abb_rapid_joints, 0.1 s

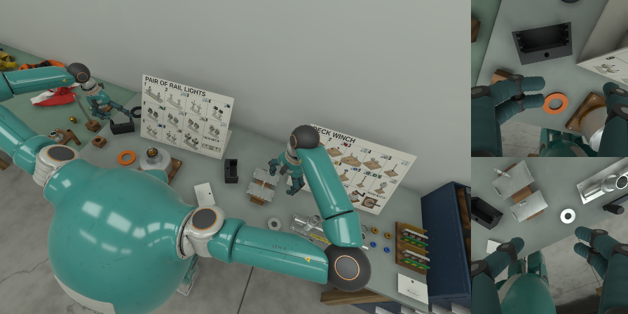R joints 91 113 -58 124 -63 96 -28, 312 -384 262, 1 0 -100, -43 -90 0, 65, tips 0 -42 145, 12 40 146, -12 40 146. L joints 72 106 -65 114 -71 70 -39, 387 401 132, 8 -16 -98, 43 -89 18, 75, tips 0 79 144, 12 -13 128, -12 -13 128. Torso joints 467. Base. Camera -119 -320 954, 54 14 -83, 37 -93 9
T_ROB_R: MoveAbsJ [90.6,112.8,-57.6,124.1,-63.3,96.5,-27.6], vmax, fine, tool0;
T_ROB_R: g_MoveTo 64.5;
T_ROB_R: Set_thumb [0.0,-41.8,145.5];
T_ROB_R: Set_index [11.5,39.9,146.4];
T_ROB_R: Set_middle [-11.5,39.7,146.3];
T_ROB_L: MoveAbsJ [71.8,106.0,-64.8,114.4,-71.0,70.0,-38.8], vmax, fine, tool0;
T_ROB_L: g_MoveTo 74.6;
T_ROB_L: Set_thumb [0.0,78.8,143.7];
T_ROB_L: Set_index [11.5,-13.0,128.4];
T_ROB_L: Set_middle [-11.5,-12.7,128.5];
Set_torso [467.0];
Set_base [0.0,0.0,0.0];

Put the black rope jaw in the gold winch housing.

T_ROB_R: MoveAbsJ [90.6,112.7,-57.6,124.0,-63.3,96.5,-27.6], vmax, fine, tool0;
T_ROB_R: g_MoveTo 65.1;
T_ROB_R: Set_thumb [0.0,-41.8,145.1];
T_ROB_R: Set_index [11.5,40.0,146.4];
T_ROB_R: Set_middle [-11.5,40.6,146.3];
T_ROB_L: MoveAbsJ [70.2,100.7,-65.8,106.5,-74.3,68.9,-33.7], vmax, fine, tool0;
T_ROB_L: g_MoveTo 74.4;
T_ROB_L: Set_thumb [0.0,78.6,143.3];
T_ROB_L: Set_index [11.5,-13.3,128.3];
T_ROB_L: Set_middle [-11.5,-12.5,128.3];
Set_base [-0.1,0.0,0.0];
